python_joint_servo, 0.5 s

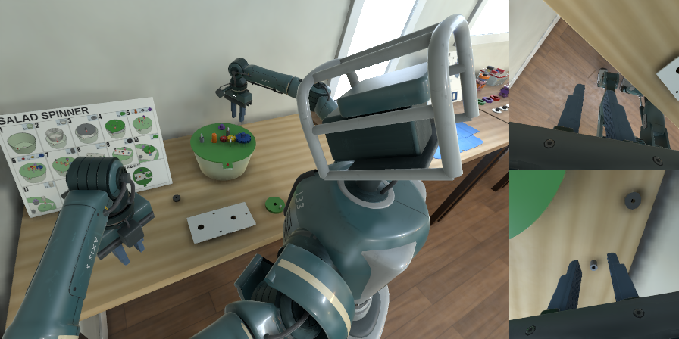R joints 95 41 -91 54 -91 95 -71, 590 -382 110, -1 -5 -100, 99 -11 0, 33. L joints 120 68 -97 119 -70 103 -128, 360 292 201, 0 0 -100, 0 -100 0, 24. Torso joints 377. Base. Camera 39 401 695, 36 -64 -68, -83 -56 9
right.servo_j([1.663, 0.720, -1.585, 0.941, -1.588, 1.666, -1.240])
right.gripper.move(0.033)
left.servo_j([2.099, 1.189, -1.701, 2.073, -1.222, 1.796, -2.230])
left.gripper.move(0.024)
torso.move(0.377)
base.move(0.000, 0.000, 0.000)

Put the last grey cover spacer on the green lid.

right.servo_j([1.576, 0.854, -1.575, 0.956, -1.573, 1.578, -1.209])
